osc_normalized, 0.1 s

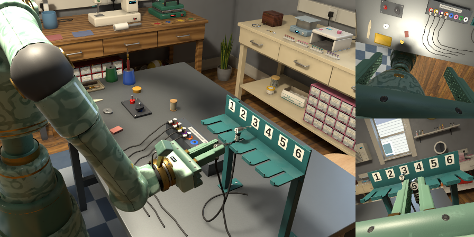R 382 -615 300, 99 1 14, 1 -100 -2, 13. L 408 -57 575, 1 0 -100, 0 -100 0, 110. Camera -13 -1125 760, 43 74 -52, 87 -49 2

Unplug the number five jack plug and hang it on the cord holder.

[0.019, -0.084, 0.007, -0.007, -0.046, 0.000, 1.00, 0.000, 0.000, 0.000, 0.000, 0.000, 0.000, -1.00]
